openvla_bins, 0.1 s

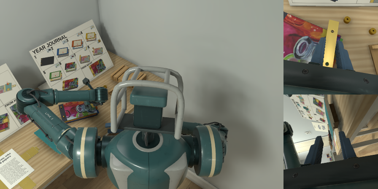R -149 154 1307, -99 13 10, 17 68 72, 34. L -266 17 1448, -41 7 91, 84 -36 41, 22. Base. Camera 1071, 0 -73 -68

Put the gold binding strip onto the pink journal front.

128 128 128 128 128 128 78 114 134 120 129 134 133 0 128 128 128
